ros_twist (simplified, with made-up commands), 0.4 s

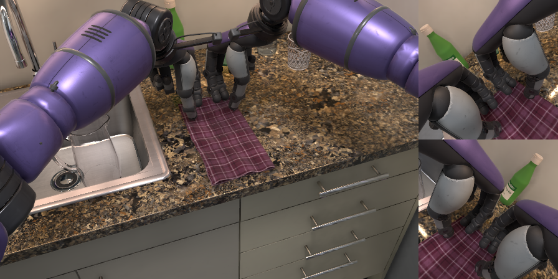R 1006 -11 32, -13 9 -99, 92 37 -9, 31, tips 26 54 218, 41 110 219, 11 112 220, -17 71 115, -37 68 105. L 997 89 32, -11 -12 -99, -98 19 8, 30, tips 26 -54 217, 41 -110 220, 11 -111 220, -17 -70 116, -37 -68 104. Camera 113 202 713, 73 -13 -67, -21 -98 -4

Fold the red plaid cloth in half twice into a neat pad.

right_twist: {linear: {x: -0.002, y: -0.001, z: 0.039}, angular: {x: -0.01, y: -0.02, z: 0.00}}
right_gripper: {position: 0.075}
right_thumb: {thumb_x: 0.000, thumb_y: -0.055, thumb_z: 0.000}
right_index: {index_x: 0.000, index_y: 0.053, index_z: 0.000}
right_middle: {middle_x: -0.004, middle_y: 0.065, middle_z: -0.007}
right_ring: {ring_x: 0.000, ring_y: 0.000, ring_z: 0.000}
right_little: {little_x: 0.000, little_y: 0.000, little_z: 0.000}
left_twist: {linear: {x: -0.002, y: 0.000, z: 0.038}, angular: {x: 0.01, y: -0.02, z: 0.00}}
left_gripper: {position: 0.075}
left_thumb: {thumb_x: 0.000, thumb_y: 0.054, thumb_z: 0.002}
left_index: {index_x: -0.001, index_y: -0.049, index_z: 0.001}
left_middle: {middle_x: -0.001, middle_y: -0.069, middle_z: -0.005}
left_ring: {ring_x: 0.000, ring_y: 0.000, ring_z: 0.000}
left_little: {little_x: 0.000, little_y: 0.000, little_z: 0.000}
